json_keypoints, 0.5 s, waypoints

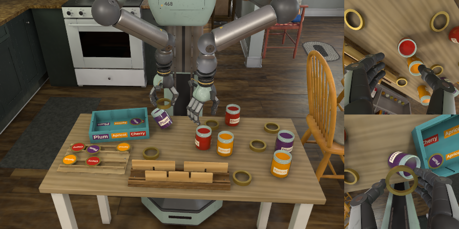R 266 -75 934, 0 -3 -100, -11 -99 3, 65, tips 0 -41 144, 23 33 146, 0 41 147, -23 34 146. L 449 111 985, -1 0 -100, -61 79 0, 75, tips 0 47 145, 23 -46 147, 0 -46 147, -23 -45 147. Base. Camera 1536 79 1703, -83 -8 -55, -8 100 -2
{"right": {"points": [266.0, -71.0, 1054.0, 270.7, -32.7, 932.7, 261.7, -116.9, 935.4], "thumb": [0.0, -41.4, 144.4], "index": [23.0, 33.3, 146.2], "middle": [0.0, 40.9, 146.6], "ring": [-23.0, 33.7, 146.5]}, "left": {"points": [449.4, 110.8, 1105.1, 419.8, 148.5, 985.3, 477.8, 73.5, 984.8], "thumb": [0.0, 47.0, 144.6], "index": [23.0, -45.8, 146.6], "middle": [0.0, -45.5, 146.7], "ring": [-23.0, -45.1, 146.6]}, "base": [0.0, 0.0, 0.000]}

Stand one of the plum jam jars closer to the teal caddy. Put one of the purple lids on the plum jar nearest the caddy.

{"right": {"points": [270.1, -76.2, 1052.4, 272.1, -44.9, 931.3, 268.9, -115.1, 933.5], "thumb": [0.0, -4.1, 133.2], "index": [23.0, 14.7, 141.6], "middle": [0.0, 14.8, 141.7], "ring": [-23.0, 14.4, 141.9]}, "left": {"points": [449.1, 110.7, 1104.9, 419.5, 148.4, 985.2, 477.4, 73.5, 984.7], "thumb": [0.0, 46.6, 144.6], "index": [23.0, -46.0, 146.7], "middle": [0.0, -46.3, 146.0], "ring": [-23.0, -45.9, 146.4]}, "base": [-0.1, -0.1, 0.000]}
